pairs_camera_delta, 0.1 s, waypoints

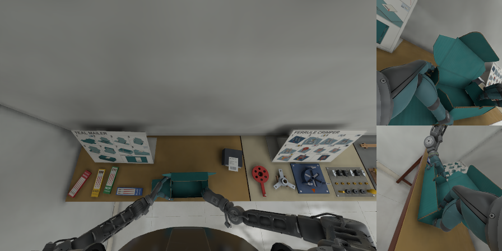R 113 414 797, -12 0 99, -93 -36 -11, 11, tips 15 27 123, 16 61 124, 6 45 62, -10 43 56. L -101 397 805, 93 11 35, 3 93 -37, 96, tips 15 18 119, 21 -117 117, 4 -112 122, -13 -109 120. Base. Head 0 69. Camera 1696, 0 -36 -93

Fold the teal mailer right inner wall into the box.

R: position x=-6 y=-1 z=-2 rotation rx=+0.1 ry=-0.4 rz=+0.2 grip=+6 thumb thumb_x=+0 thumb_y=-5 thumb_z=+0 index index_x=+0 index_y=+4 index_z=+0 middle middle_x=+0 middle_y=+0 middle_z=+1 ring ring_x=+0 ring_y=+0 ring_z=+0 | L: position x=+1 y=+1 z=-1 rotation rx=+1.0 ry=+0.0 rz=+0.2 thumb thumb_x=-2 thumb_y=-8 thumb_z=+2 index index_x=+1 index_y=+10 index_z=+4 middle middle_x=+0 middle_y=+6 middle_z=+1 ring ring_x=+1 ring_y=+4 ring_z=+1 | base forward=+0 left=+0 turn_left=+0.0 | head pan=+0.2 tilt=+0.2
